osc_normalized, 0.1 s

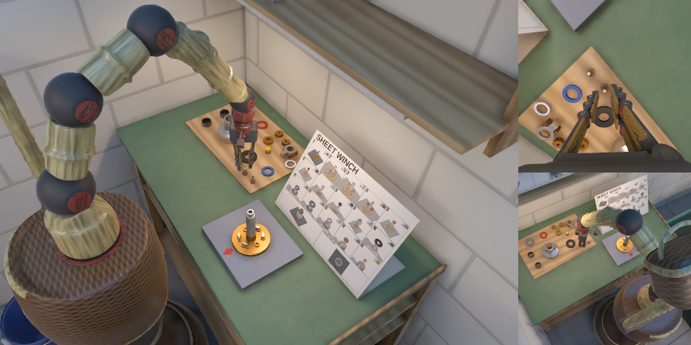R 578 172 60, 1 0 -100, -85 52 0, 24. Base. Camera 128 -777 1104, 33 61 -72, 88 -47 0

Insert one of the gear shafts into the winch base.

[-0.002, -0.001, -0.023, -0.002, 0.005, 0.000, 0.63, 0.000, 0.000, 0.000]
